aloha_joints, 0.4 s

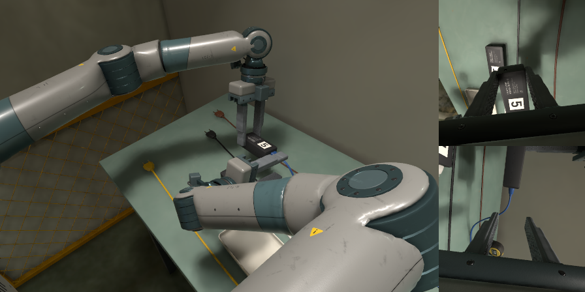R joints 95 7 -123 115 13 -95 36, 682 26 142, 95 5 -31, 31 -1 95, 51. L joints 89 21 -87 54 -79 99 -55, 721 170 128, -25 -11 -96, 97 -1 -26, 50. Torso joints 670. Camera 297 -308 663, 42 63 -65, 77 -63 -11
[1.546, 0.358, -1.524, 0.947, -1.374, 1.732, -0.952, 0.39, 1.654, 0.123, -2.148, 2.015, 0.232, -1.654, 0.630, 0.39, 0.670]

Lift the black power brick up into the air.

[1.552, 0.336, -1.518, 0.934, -1.339, 1.782, -0.925, 0.31, 1.654, 0.124, -2.148, 2.016, 0.233, -1.654, 0.630, 0.39, 0.671]
